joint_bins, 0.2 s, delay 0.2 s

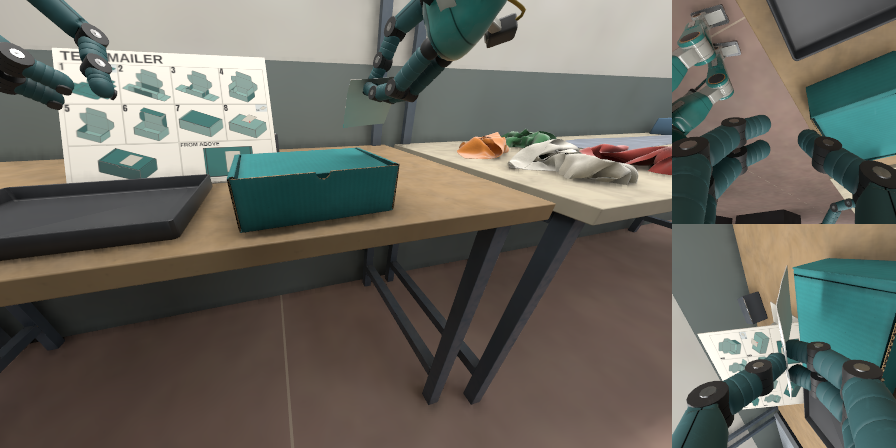R joints 86 68 -55 131 -141 57 74, 550 -57 992, 72 50 -49, -52 -8 -85, 0, tips 0 -6 145, 12 8 146, -12 10 147. L joints 112 98 -82 114 -50 70 23, 430 239 981, -4 -49 -87, 98 -20 7, 21, tips 0 20 146, 12 -19 146, -12 -19 147. Torso joints 407. Base. Head 0 28. Camera 190 0 962, 88 0 -47, 0 -100 0

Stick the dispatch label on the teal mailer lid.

132 116 124 113 135 118 112 1 128 128 128 128 128 128 128 128 128 133 105 130 111 118 141 114 50 128 128 128 128 127 128 128 128 128 128 128 128 128 128 128
